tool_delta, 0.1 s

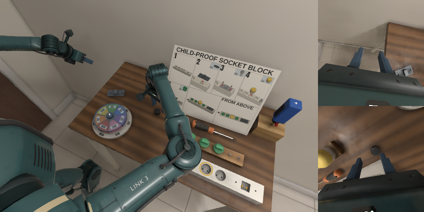R -5 618 432, 2 100 0, -74 1 67, 50. L -385 567 695, 28 81 52, 88 0 -48, 42. Base. Camera 692, -1 82 57, 100 1 0

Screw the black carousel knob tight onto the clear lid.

R501508512500501490500 L500500500 B500500500
